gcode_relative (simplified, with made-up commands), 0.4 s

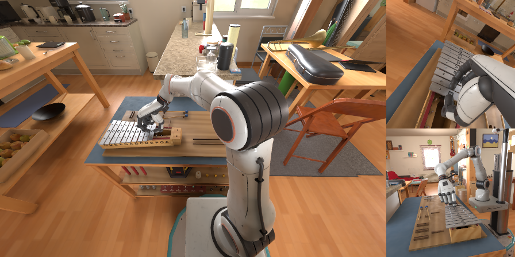R 479 381 809, -17 2 -98, 7 100 0, 6, tips 25 47 155, 26 84 157, 9 64 88, -14 61 80, -31 59 72. Base. Head 0 48. Camera 20 157 1349, 67 0 -74, 0 -100 0

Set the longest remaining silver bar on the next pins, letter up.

G91 G1 X0.0 Y0.0 Z0.0 A0.0 B0.0 C0.0 S9.8
M100 (thumb) -1.3 -9.4 3.1
M100 (index) -1.9 8.0 2.0
